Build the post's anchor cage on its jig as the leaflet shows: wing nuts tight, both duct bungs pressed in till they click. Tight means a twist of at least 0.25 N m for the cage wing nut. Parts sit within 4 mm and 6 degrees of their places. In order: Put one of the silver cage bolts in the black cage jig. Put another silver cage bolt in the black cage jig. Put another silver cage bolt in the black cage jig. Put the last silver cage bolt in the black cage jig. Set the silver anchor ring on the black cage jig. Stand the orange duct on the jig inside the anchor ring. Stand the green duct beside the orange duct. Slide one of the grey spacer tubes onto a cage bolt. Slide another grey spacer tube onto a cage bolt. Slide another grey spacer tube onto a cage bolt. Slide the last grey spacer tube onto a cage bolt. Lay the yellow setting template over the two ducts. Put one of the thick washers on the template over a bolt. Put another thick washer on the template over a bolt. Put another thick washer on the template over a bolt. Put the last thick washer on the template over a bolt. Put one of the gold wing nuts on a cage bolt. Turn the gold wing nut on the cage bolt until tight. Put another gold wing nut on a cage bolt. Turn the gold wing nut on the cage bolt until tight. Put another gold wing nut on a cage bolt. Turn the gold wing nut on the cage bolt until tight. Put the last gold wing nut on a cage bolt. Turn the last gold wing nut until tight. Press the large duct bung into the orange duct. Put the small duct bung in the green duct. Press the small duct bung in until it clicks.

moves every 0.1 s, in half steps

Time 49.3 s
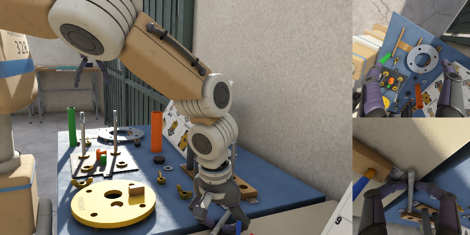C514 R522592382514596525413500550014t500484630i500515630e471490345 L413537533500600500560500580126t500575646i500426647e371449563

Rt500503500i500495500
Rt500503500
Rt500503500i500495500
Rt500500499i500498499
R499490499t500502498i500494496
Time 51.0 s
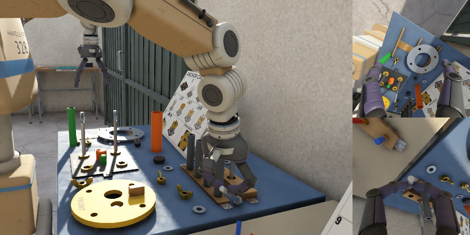C514 R526572388514596525413500550005t500487630i500510630e472480346 L413537533500600500560500580126t500575646i500426647e371449563

R502486507
hold
hold
hold
R500492506496500502500t500510494i500486491
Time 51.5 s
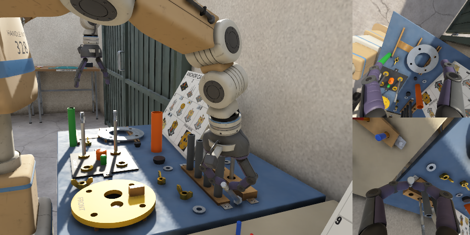C514 R526572389514596525413500550005t500487630i500510630e472479347 L413537533500600500560500580126t500575646i500426647e371449563

R504488511490500505500i500485491
R507482517486500507500
R508478521485500508500
R510476522485500508500
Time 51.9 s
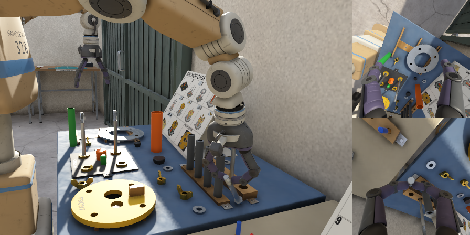C514 R528569392509598516413500550005t500488630i500510631e475477357 L413537533500600500560500580126t500575646i500426647e371449563

R510476525485500508500
R510480522486500507500
R507482522488500505500
R507486519492500503500
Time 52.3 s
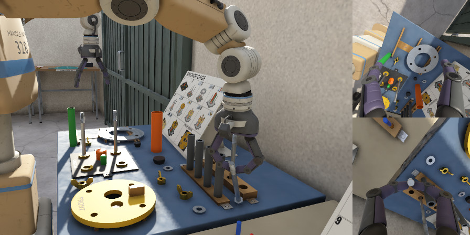C514 R530565396504600507413500550005t500488630i500510631e477477374 L413537533500600500560500580126t500575646i500426647e371448563

R504488517495500503500e496522571
R496480507496500502500e497510543
R487472499497502500500
R475464492495506503500
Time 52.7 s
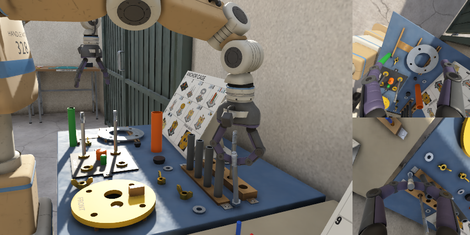C514 R531562399502600503413500550005t500488630i500510631e476477382 L413537533500600500560500580126t500575646i500426647e371449563

R462462488492512506500
R447462488488522508500
R436464488482530511500
R424470492480538517500e494470516
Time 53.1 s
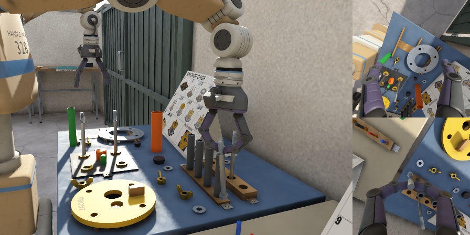C514 R521554397497600494422501562005t500488630i500510631e476471378 L413537533500600500560500580126t500575646i500426647e371449563

R416476498480548520500e493472526
R411478504482558524500e492476530
R412484513483564525500e493490532
R420486518487564523500e496496523
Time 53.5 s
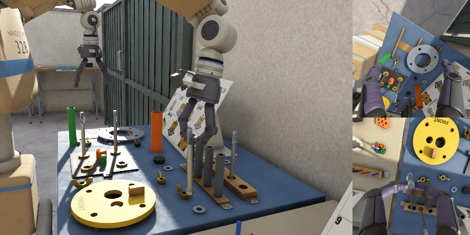C514 R504550398478597486452501588005t500488630i500510631e474465381 L413537533500600500560500580126t500575646i500426647e371448563

R430490521491562522500e496492510
R443492519497554519500e499492499
R457494515498542514500e499494489
R472498510501526508500
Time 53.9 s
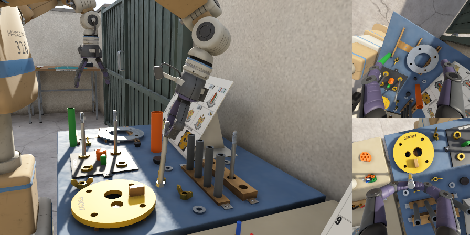C514 R492549402462592494489502599005t500488630i500510631e474462379 L413537533500600500560500580126t500575646i500426647e371448563

R486498504500512503500
hold
hold
R484496518
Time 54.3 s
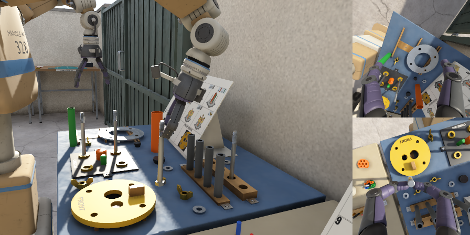C514 R491549403460592496494502600005t500488630i500510631e474462378 L413537533500600500560500580126t500575646i500426647e371448563

R473496537501500499500e498494509
R462498552503500497500e498494509
R461498556e498498511
R458496559503502497500e498500517
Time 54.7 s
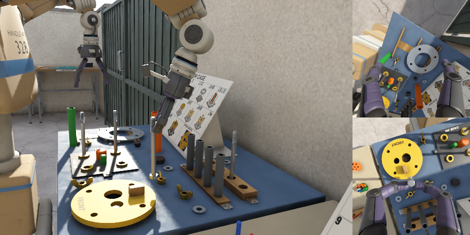C514 R484549413462592497494501600005t500488630i500510631e474461379 L413537533500600500560500580126t500575646i500426647e371448563

R458496559503502497500
R458496559503500497500
R458498559503500497500
R460498558503502497500
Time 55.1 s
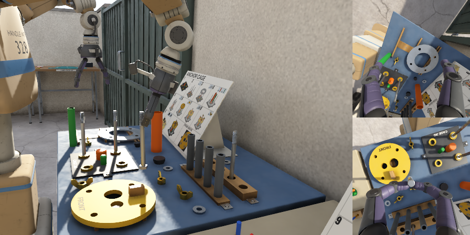C514 R476549426464593498494500600005t500488630i500510631e473462383 L413537533500600500560500580126t500575646i500426647e371448563

R460498558503502497500
R460496558503500497500
R462498555503500497500
R465502552503500497500
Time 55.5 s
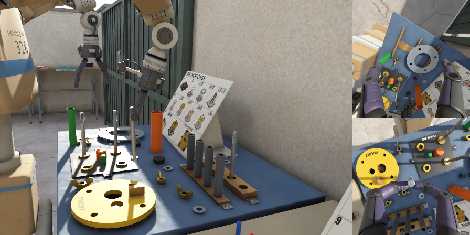C514 R468549439466594499495499600005t500488630i500510631e472464390 L413537534500600500560500580126t500575646i500426647e371448563

R468504549
R472508544501500499500
R473514540
R474516536501502499500
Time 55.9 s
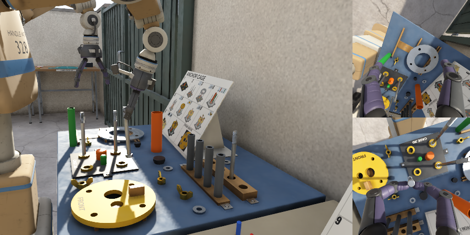C514 R462552450467595500495498600005t500488630i500510631e470466399 L413537534500600500560500580126t500575646i500426647e371448563

R477516533
R482514527
R484514521
R491508510i500484489
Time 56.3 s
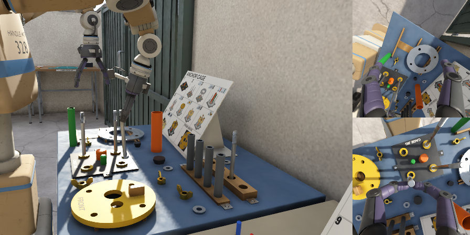C514 R458555456468595500496498600005t500488630i500510631e468470405 L413537534500600500560500580126t500575646i500426647e371448563

R495502503
hold
hold
hold
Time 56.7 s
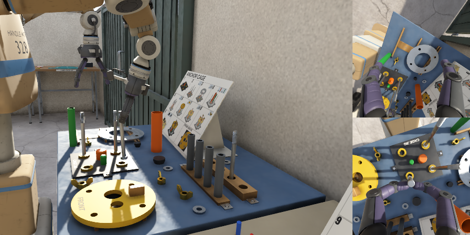C514 R457556457468595500496498600005t500488630i500510631e468470406 L413537533500600500560500580126t500575646i500426647e371448563

hold
hold
R501496496
hold
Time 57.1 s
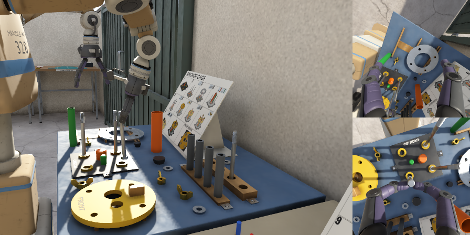C514 R457556457468595500495498600005t500488630i500510631e468470406 L413537534500600500560500580126t500575646i500426647e371448563

R500498494
hold
hold
R497498497501498501500
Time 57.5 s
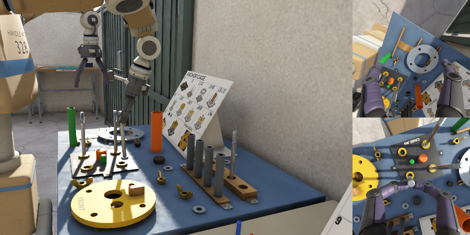C514 R457556457468595500496498600005t500488630i500510631e468470406 L413537534500600500560500580126t500575646i500426647e371448563

R498502496500494503500
R500504497500494506500
R498504496500494506500
R498504496499494504500
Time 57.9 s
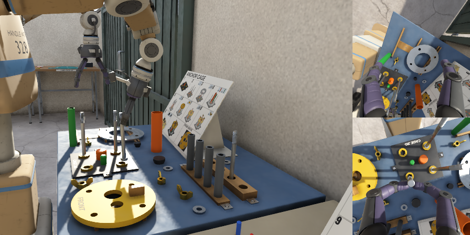C514 R458557457465594499492498600005t500488630i500510631e467471407 L413537534500600500560500580126t500575646i500426647e371448563

R498504496499494504500
R497502497500496503500
R498502496500496503500
R498500496
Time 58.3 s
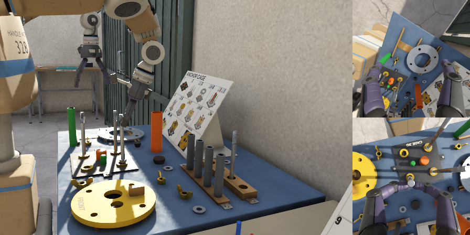C514 R457559457462593497488498599005t500488630i500510631e466472409 L413537534500600500560500580126t500575646i500426647e371448563

hold
R498498496501500501500
hold
R498498496500500500500
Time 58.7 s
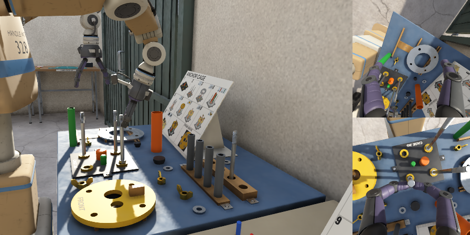C514 R457559457461592498487497599005t500488630i500510631e466473409 L413537534500600500560500580126t500575646i500426647e371448563

hold
hold
hold
hold
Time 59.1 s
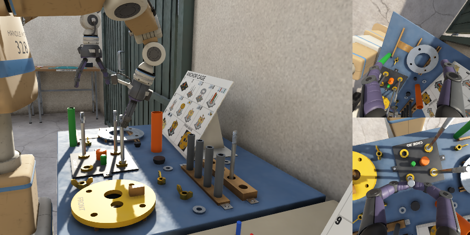C514 R457559457461592497487498599005t500488630i500510631e466473409 L413537534500600500560500580126t500575646i500426647e371448563

hold
hold
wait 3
R496496496
R494498498
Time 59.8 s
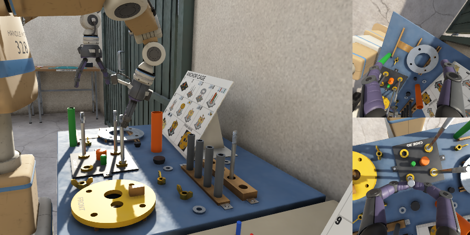C514 R457559457461592497487498599005t500488630i500510631e466473409 L413537534500600500560500580126t500575646i500426647e371448563

R494500498
R494500498
R497500497
hold
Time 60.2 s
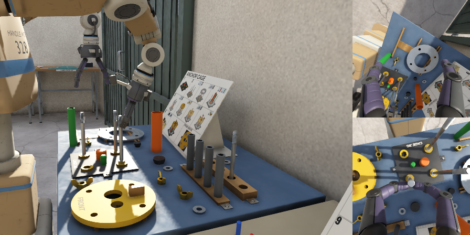C514 R457560457461592497487498599005t500488630i500510631e466473409 L413537534500600500560500580126t500575646i500426647e371448563

hold
hold
R497500495
R497502495
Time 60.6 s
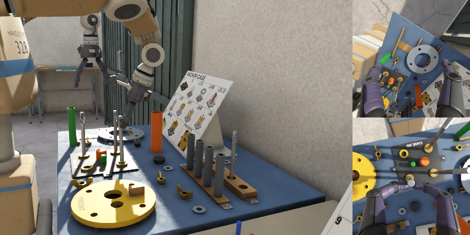C514 R457560457461592497487498599005t500488630i500510631e466473409 L413537534500600500560500580126t500575646i500426647e371448563

R497504497
R497506497
R497506497
R498502496
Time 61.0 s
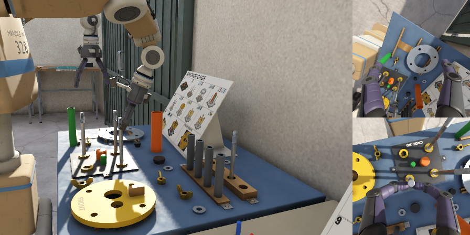C514 R457561457461592497488498599005t500488630i500510631e466474410 L413537534500600500560500580126t500575646i500426647e371448563

hold
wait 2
Rt500505498i500491495
R497498495t500501500i500499500
Rt500498500i500502500
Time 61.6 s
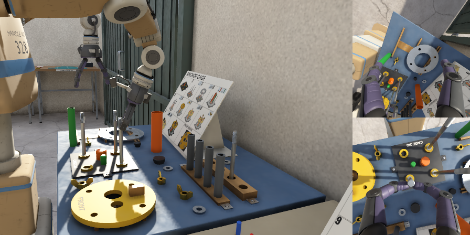C514 R457561457461592497487498599005t500487630i500510631e466474410 L413537534500600500560500580126t500575646i500426647e371448563

R497496497t500495500i500505500
R497480497t500489500i500512500e495480503
R497462497t500487501i500515500e494468500
R498446496e494464498
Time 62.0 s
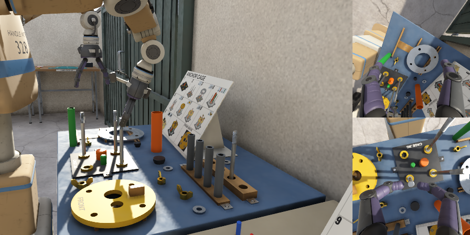C514 R456556457461592497487498599029t500476631i500522631e466470409 L413537534500600500560500580126t500575646i500426647e371448563

R498440496e494466498
R498448496t500499499
R497462497
R497480497
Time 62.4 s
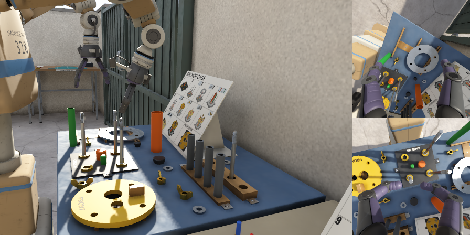C514 R457547457462592498488497599036t500473630i500526631e465464408 L413537534500600500560500580126t500575646i500426647e371448563

hold
hold
R498498496
hold
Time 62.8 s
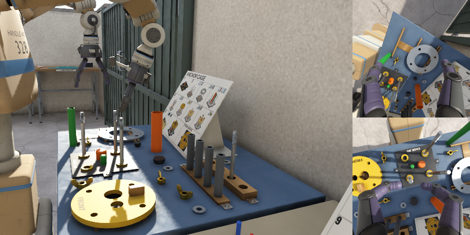C514 R456547457461592497487498599036t500473630i500526631e465464408 L413537534500600500560500580126t500575646i500426647e371448563

hold
hold
hold
hold
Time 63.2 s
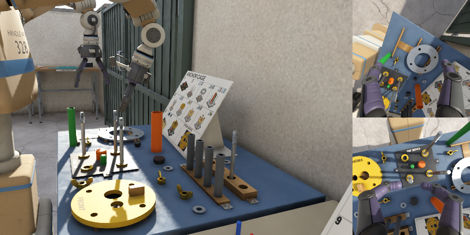C514 R456547457461592497487498599036t500473630i500526631e465464408 L413537534500600500560500580126t500575646i500426647e371448563

Rt500498503i500502502
Rt500487512i500513511
Rt500470517i500531516
Rt500462513i500539513
Rt500470505i500533505
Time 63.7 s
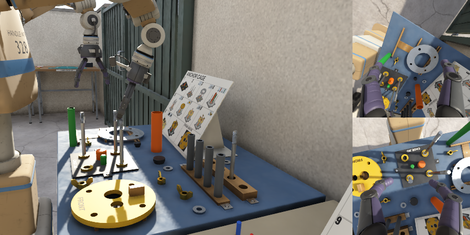C514 R456547457461592497487498599093t500445647i500555647e465464408 L413537534500600500560500580126t500575646i500426647e371448563

Rt500481499i500519500
Ri500508499
hold
Rt500500499i500499499
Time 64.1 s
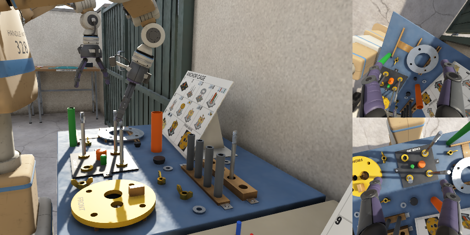C514 R456547457461592497487498599126t500426646i500574647e465464408 L413537534500600500560500580126t500575646i500426647e371448563

R505488494501498499500t500512500i500488500
R519474490501494496500
R544470483501486487500t500511500i500489500
R568474475503476479500t500507499i500490499
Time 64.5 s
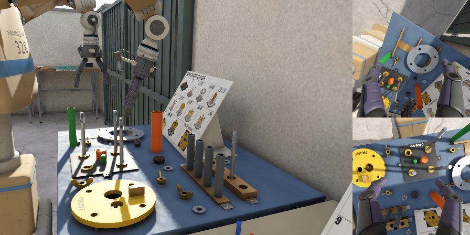C514 R464542455468595495480498598104t500439647i500560647e464460408 L413537534500600500560500580126t500575646i500426647e371448563

R593480467507466471500t500505499i500489499
R608486462512460465500t500505500i500489500
R616490459516454461500t500506500i500488500
R615494457520450459500t500507500i500487500
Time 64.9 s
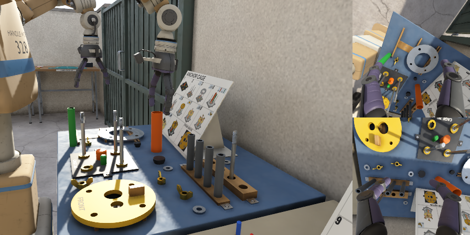C514 R488540448493600499450497587083t500447646i500546647e464453403 L413537534500600500560500580126t500575646i500426647e371448563

R616498456524448460500t500508500i500488500
R616500456529448461500t500508500i500488500e538514403
R618502457532448464500t500508500i500488500e540536394
R619506456533452468500t500508500i500488500e535550397
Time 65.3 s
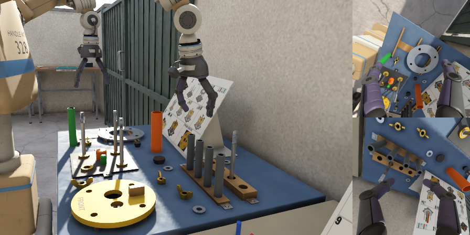C514 R514541440515596522421499561059t500457646i500532647e471455383 L413537533500600500560500580126t500575646i500426647e371449563

R615510457532458475500t500508500i500488500e525552421
R608514462529464480500t500511500i500495500e521564449
R583518469522472484500t500512500i500495500
R554520478516482490500t500512500i500496500
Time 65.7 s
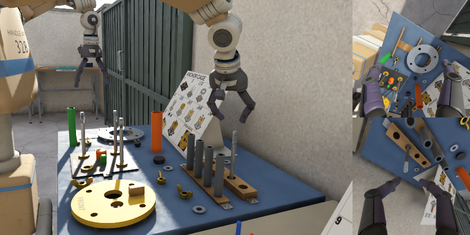C514 R535544433518588543408500540037t500470646i500524647e475466371 L413537533500600500560500580126t500575646i500426647e371448563

R526516488510492495500t500505500i500499500
R510506495t500510497i500482494
R501500499501500499500t500505500i500499500
Rt500514496i500482494
